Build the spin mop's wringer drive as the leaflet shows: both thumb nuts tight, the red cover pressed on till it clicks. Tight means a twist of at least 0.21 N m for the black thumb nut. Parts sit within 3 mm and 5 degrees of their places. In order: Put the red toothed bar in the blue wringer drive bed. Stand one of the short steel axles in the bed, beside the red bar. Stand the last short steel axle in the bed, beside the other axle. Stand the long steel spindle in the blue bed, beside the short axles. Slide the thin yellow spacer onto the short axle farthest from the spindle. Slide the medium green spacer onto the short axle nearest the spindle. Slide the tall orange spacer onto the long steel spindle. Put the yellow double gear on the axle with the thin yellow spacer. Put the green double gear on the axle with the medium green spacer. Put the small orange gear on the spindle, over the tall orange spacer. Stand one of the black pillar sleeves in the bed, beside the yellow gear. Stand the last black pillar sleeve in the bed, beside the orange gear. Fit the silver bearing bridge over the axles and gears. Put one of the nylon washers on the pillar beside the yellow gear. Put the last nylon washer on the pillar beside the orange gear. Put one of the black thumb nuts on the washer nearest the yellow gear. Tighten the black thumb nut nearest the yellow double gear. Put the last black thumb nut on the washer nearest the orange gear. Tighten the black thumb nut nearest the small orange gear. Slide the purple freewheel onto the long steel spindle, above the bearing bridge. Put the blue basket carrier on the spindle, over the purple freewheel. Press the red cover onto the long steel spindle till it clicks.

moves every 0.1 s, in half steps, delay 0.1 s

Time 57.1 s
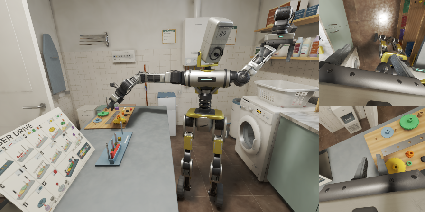C517 R408583512433573515523500597024e463543573 L649511458500600500405500532110e687485512

R462498603
R461500602500504500500
R461500602e536516548
R463500600e534516542
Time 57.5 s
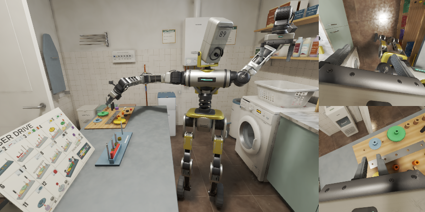C517 R399583534434573516524500597024e471547587 L649511458500600500405500532110e687485512

R463500600500502500500e534516538
R461500602e530510531
R461498602501502502500e526508526
R463500600501504502500e524506523
